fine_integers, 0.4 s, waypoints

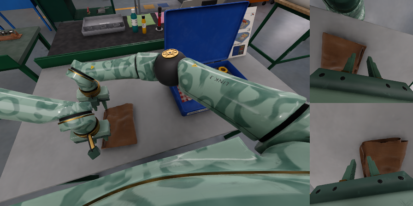R 454 167 90, -1 13 -99, 2 -99 -13, 34. L 298 168 91, 0 12 -99, -1 99 12, 34. Base. Head -15 58. Camera 127 -18 556, 51 -14 -85, -26 -97 0
45425,16650,9041,-30116,-360,61,3360,29754,16796,9074,-161,31352,1833,3436,0,0,0,-2617,10090

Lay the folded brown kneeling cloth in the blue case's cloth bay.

45426,16645,9023,-30119,-360,65,3360,30403,18092,11299,-151,31391,1704,3736,1,-1,-1,-2597,10071
